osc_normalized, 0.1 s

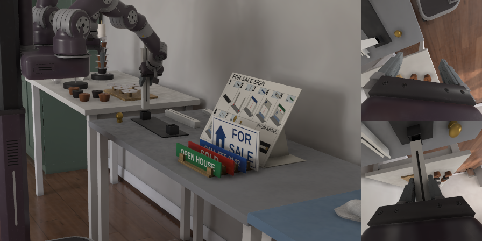R 504 205 177, 1 71 -70, -100 1 0, 34. L 279 299 250, 0 0 -100, -87 49 0, 94. Base. Camera -486 -2148 602, 43 87 -23, 90 -44 2

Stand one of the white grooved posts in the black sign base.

[0.000, 0.000, -0.031, 0.000, 0.000, 0.000, 0.50, 0.000, 0.000, 0.000, 0.000, 0.000, 0.000, -1.00, 0.000, 0.000, 0.000]
